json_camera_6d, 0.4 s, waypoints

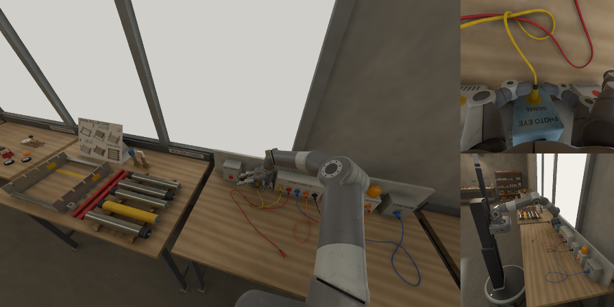R 166 211 1067, -19 69 70, -96 -28 2, 18, tips 0 -22 158, 30 123 158, 0 19 160, -30 123 158. Base. Camera 899, 0 -77 -64
{"arm": {"position": [0.166, 0.211, 1.067], "rotation": [-0.210, 0.669, -0.713, -0.959, -0.283, 0.017], "gripper": 0.018, "thumb": [0.000, -0.022, 0.158], "index": [0.030, 0.123, 0.158], "middle": [0.000, 0.019, 0.160], "ring": [-0.030, 0.123, 0.158]}, "base": [0.000, 0.000, 0.000]}

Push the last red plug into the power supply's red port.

{"arm": {"position": [0.168, 0.202, 1.048], "rotation": [-0.219, 0.667, -0.712, -0.957, -0.289, 0.024], "gripper": 0.018, "thumb": [0.000, -0.022, 0.158], "index": [0.030, 0.125, 0.157], "middle": [0.000, 0.019, 0.160], "ring": [-0.030, 0.124, 0.157]}, "base": [0.000, 0.000, 0.000]}
